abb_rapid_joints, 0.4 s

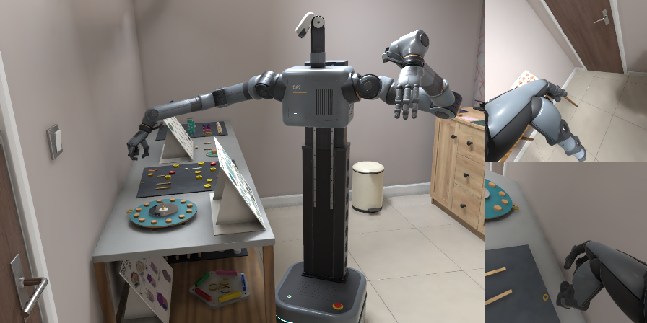R joints -36 69 34 66 93 -49 -26, 254 -824 136, 0 1 -100, 90 -44 0, 14, tips 17 25 108, 26 67 109, 6 44 75, -13 40 66. L joints 13 75 24 127 77 -99 33, 476 375 451, 0 0 -100, -100 0 0, 96, tips 17 13 122, 29 -106 123, 6 -107 125, -18 -107 121. Torso joints 719. Base. Camera 1896 460 736, -87 -39 -30, -39 92 -5
T_ROB_R: MoveAbsJ [-35.8,68.8,34.3,65.6,93.2,-49.0,-26.4], vmax, fine, tool0;
T_ROB_R: g_MoveTo 13.5;
T_ROB_R: Set_thumb [17.3,25.3,107.5];
T_ROB_R: Set_index [25.8,66.8,108.8];
T_ROB_R: Set_middle [5.6,43.8,74.6];
T_ROB_R: Set_ring [-13.1,40.1,66.5];
T_ROB_L: MoveAbsJ [13.1,75.1,24.5,127.3,77.1,-98.6,33.5], vmax, fine, tool0;
T_ROB_L: g_MoveTo 96.0;
T_ROB_L: Set_thumb [16.8,12.6,122.0];
T_ROB_L: Set_index [29.1,-106.0,123.5];
T_ROB_L: Set_middle [5.6,-106.9,124.6];
T_ROB_L: Set_ring [-18.0,-107.0,121.0];
Set_torso [719.4];
Set_base [0.0,0.0,0.0];

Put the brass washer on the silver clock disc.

T_ROB_R: MoveAbsJ [-33.6,69.3,33.4,60.2,92.9,-49.1,-27.1], vmax, fine, tool0;
T_ROB_R: g_MoveTo 14.6;
T_ROB_R: Set_thumb [17.3,24.9,107.8];
T_ROB_R: Set_index [25.6,67.4,109.0];
T_ROB_R: Set_middle [5.6,43.8,74.0];
T_ROB_R: Set_ring [-13.0,40.1,65.9];
Set_base [-0.1,0.0,0.0];
